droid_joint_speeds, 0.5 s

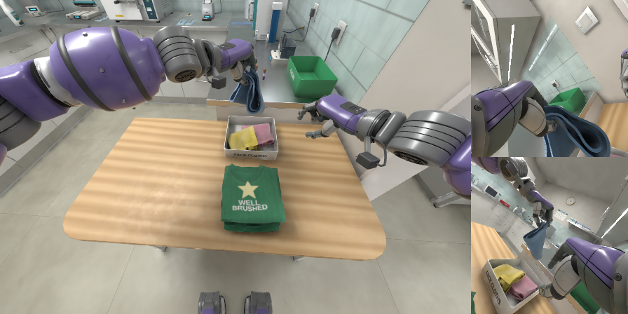R joints 60 80 -44 132 33 -28 47, 498 -194 1024, 48 24 -85, 74 41 53, 23, tips 15 20 125, 15 73 125, 7 44 74, -10 40 66. L joints 112 36 -85 100 43 -30 47, 618 -42 1097, 42 -39 -82, -60 56 -57, 1, tips 16 -35 124, 16 -57 124, 7 -45 63, -10 -43 55. Torso joints 433. Base. Head 0 52. Camera 161 0 1309, 62 0 -78, 0 -100 0

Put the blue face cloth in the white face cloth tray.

[-0.05, -0.81, -0.05, 0.20, -1.05, -1.11, 0.35, 0.74, 0.000, -0.002, 0.000, -0.002, 0.002, 0.000, 0.000, 0.000, 0.000, 0.000, 0.000, 0.000, 0.05, -0.06, -0.08, -0.22, 0.16, 0.15, -0.16, 1.00, 0.000, 0.000, 0.000, 0.000, 0.000, 0.000, 0.000, 0.000, 0.000, 0.000, 0.000, 0.000, -0.001, 0.000, 0.000, 0.000, 0.00, 0.00]
